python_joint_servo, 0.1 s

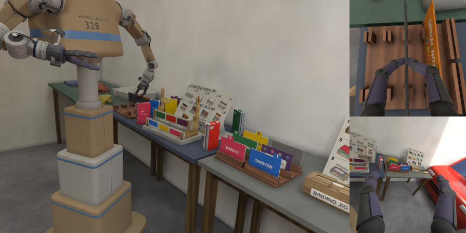R joints -43 26 45 139 -48 10 116, 305 -306 438, 81 55 -20, 58 -74 35, 126, tips 0 -74 146, 0 74 147. L joints -22 71 -44 67 -46 -21 -42, -94 670 103, -50 29 -82, 50 87 0, 0, tips 0 4 145, 0 -10 145. Torso joints 736. Base. Camera 884 -1000 506, -36 89 -28, 92 38 5
right.servo_j([-0.752, 0.455, 0.784, 2.425, -0.840, 0.179, 2.024])
right.gripper.move(0.126)
right.move_thumb(0.000, -0.074, 0.146)
right.move_index(0.000, 0.074, 0.147)
left.servo_j([-0.391, 1.235, -0.771, 1.172, -0.808, -0.369, -0.727])
left.gripper.move(0.000)
left.move_thumb(0.000, 0.004, 0.145)
left.move_index(0.000, -0.010, 0.145)
torso.move(0.736)
base.move(0.000, 0.000, 0.000)

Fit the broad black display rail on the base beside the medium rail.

left.servo_j([-0.393, 1.262, -0.762, 1.179, -0.828, -0.338, -0.721])
left.move_thumb(0.000, -0.025, 0.124)
left.move_index(0.000, 0.033, 0.112)
